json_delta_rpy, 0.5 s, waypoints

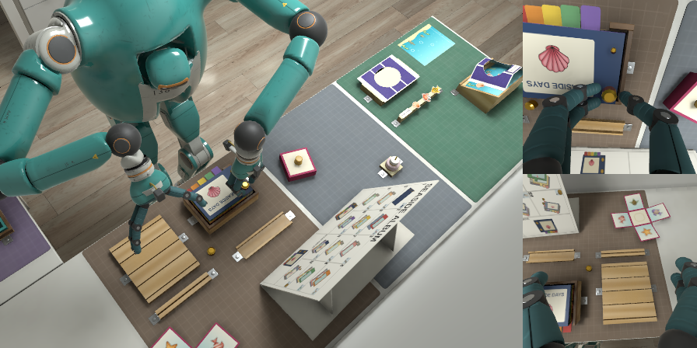R 489 -253 995, 63 -3 -77, -1 -100 3, 126, tips 0 -93 133, 12 92 135, -12 91 135. L 461 -2 876, -1 0 -100, -4 100 0, 26, tips 0 22 146, 12 -21 146, -12 -21 146. Base. Camera 913 -425 2016, -34 36 -87, 65 76 6

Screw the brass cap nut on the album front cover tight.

{"right": {"position": {"x": 0.6, "y": 0.1, "z": -0.4}, "index": {"index_x": 0.0, "index_y": -0.1, "index_z": 0.1}, "middle": {"middle_x": 0.0, "middle_y": -0.3, "middle_z": -0.1}}, "left": {"position": {"x": 1.5, "y": 1.8, "z": -0.1}, "rotation": {"roll": 0.3, "pitch": -0.2, "yaw": -0.8}, "grip": 0.13, "thumb": {"thumb_x": 0.0, "thumb_y": -7.8, "thumb_z": -2.5}, "index": {"index_x": 0.0, "index_y": 5.6, "index_z": -1.5}, "middle": {"middle_x": 0.0, "middle_y": 5.9, "middle_z": -1.4}}}
